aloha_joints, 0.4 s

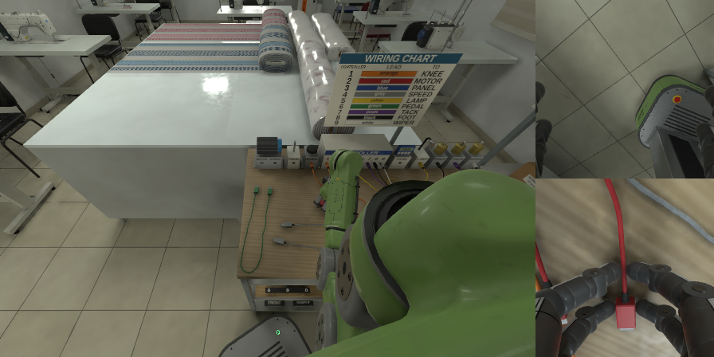R joints 44 -20 63 65 130 137 -8, 370 -463 16, 4 0 -100, -5 100 0, 3, tips 19 -10 146, 18 9 147, -18 17 147, -18 -16 147. L joints 54 -19 57 75 61 -150 120, 299 499 26, 0 0 -100, 38 -93 0, 126, tips 18 74 147, 18 -74 147, -18 -74 147, -18 74 147. Torso joints 723. Base. Head -30 50. Camera 99 -38 715, 56 -32 -76, -50 -87 0
[0.942, -0.330, 0.997, 1.310, 1.068, -2.609, 2.087, 1.00, 0.018, 0.074, 0.147, 0.018, -0.074, 0.147, -0.018, -0.074, 0.147, -0.018, 0.074, 0.147, 0.759, -0.343, 1.100, 1.142, 2.265, 2.388, -0.135, 0.02, 0.019, -0.010, 0.146, 0.018, 0.009, 0.147, -0.018, 0.017, 0.147, -0.018, -0.016, 0.147, 0.723, 0.000, 0.000, 0.000, -0.524, 0.868]

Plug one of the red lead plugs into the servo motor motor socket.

[0.942, -0.331, 0.998, 1.311, 1.069, -2.610, 2.088, 1.00, 0.018, 0.074, 0.147, 0.018, -0.074, 0.147, -0.018, -0.074, 0.147, -0.018, 0.074, 0.147, 0.760, -0.342, 1.098, 1.142, 2.267, 2.386, -0.134, 0.00, 0.019, -0.003, 0.147, 0.018, 0.002, 0.146, -0.018, 0.016, 0.146, -0.018, -0.016, 0.146, 0.722, 0.000, 0.000, 0.000, -0.523, 0.868]
